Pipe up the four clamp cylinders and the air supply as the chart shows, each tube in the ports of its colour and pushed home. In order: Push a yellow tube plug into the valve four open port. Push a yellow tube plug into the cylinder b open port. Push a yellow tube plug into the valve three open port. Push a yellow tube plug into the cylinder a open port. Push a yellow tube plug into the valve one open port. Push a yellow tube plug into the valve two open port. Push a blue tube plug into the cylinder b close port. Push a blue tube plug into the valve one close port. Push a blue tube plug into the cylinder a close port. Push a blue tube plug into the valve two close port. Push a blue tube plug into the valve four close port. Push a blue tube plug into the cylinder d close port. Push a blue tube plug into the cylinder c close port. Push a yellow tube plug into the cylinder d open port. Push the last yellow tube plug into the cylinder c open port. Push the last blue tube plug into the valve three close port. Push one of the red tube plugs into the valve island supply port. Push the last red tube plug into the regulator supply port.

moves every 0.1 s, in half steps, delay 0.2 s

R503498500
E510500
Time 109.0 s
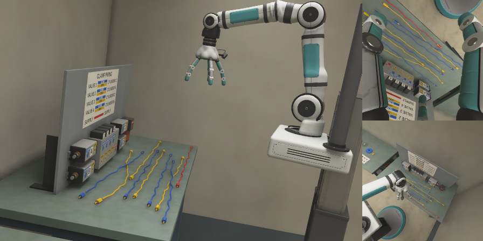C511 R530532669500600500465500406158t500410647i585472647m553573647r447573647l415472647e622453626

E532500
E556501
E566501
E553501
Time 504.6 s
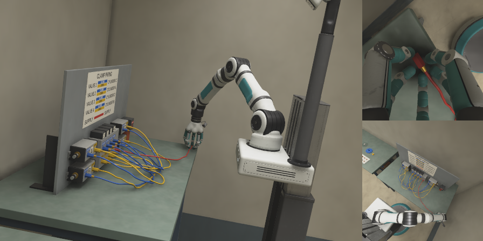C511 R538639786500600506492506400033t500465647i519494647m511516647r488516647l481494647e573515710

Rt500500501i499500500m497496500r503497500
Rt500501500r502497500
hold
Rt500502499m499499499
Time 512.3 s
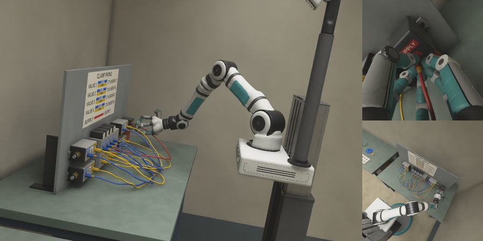C511 R457619759405531506530594483006t500479643i510495645m505503644r496503644l490497645e557521704

R478498502l538512462
Rt500524484i463514462
hold
hold
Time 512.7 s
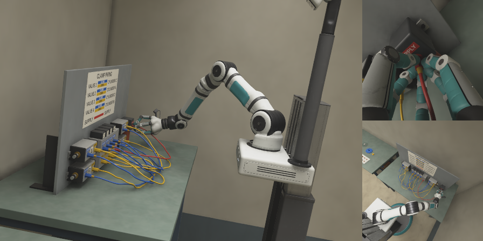C511 R455619759405531506530594483006t500479643i509495645m505503644r496504644l490497645e556522704

R487498499t500513493i478508484m486483484r514482483l522507484
R489498499t500500501i499500500m500499500r500499500l501500500
R492498500t500499500i501500500m500500499r499500500l499500500
R496498499m500500499r500500499
Rt500499499
Rt500498500i499501498m500500499r501500498l501501498
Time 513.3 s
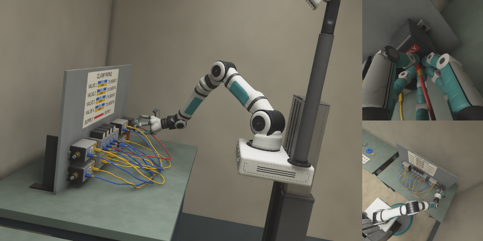C511 R454619759405531506530594483010t500478643i513494646m507505645r494506646l486496647e556522704

Rt500494501i503499499m502503499r498503499l498499499
Rt500488503i509498500m505509501r494509501l492497500
Rt500484504i512498501m507512502r492512502l489496501
Rt500483504m508514502r491513502l490497501
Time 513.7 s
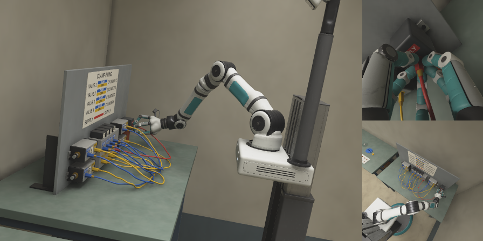C511 R454619759405531506530594483017t500474643i516493645m509508644r492509645l484495646e556522704

R501492498t500483505i507499501
R506490498t500483504
R514488496t500484504r499503500l498499500
R522488496t500487503
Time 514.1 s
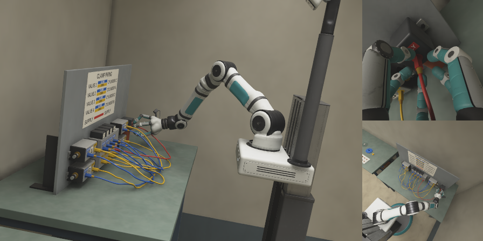C511 R456618759405531506530594483044t500464645i526491647m516521646r484521647l474492647e556521704

R530480496t500493502r500501500
R537470498t500505500
R537456498t500511499
R535444499t500512499
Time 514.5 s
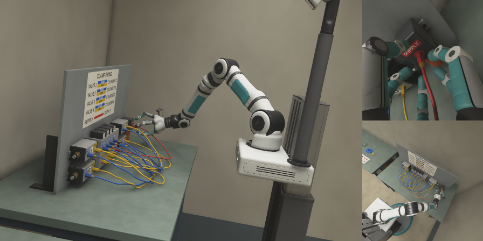C511 R461615759405531506530594483053t500453648i527491647m517522646r484523647l473491647e560516703

R538438486499500498500t500509499
R541438468498500499500t500506499
R537446438495500495500t500504499
R526456412491500490500t500503500
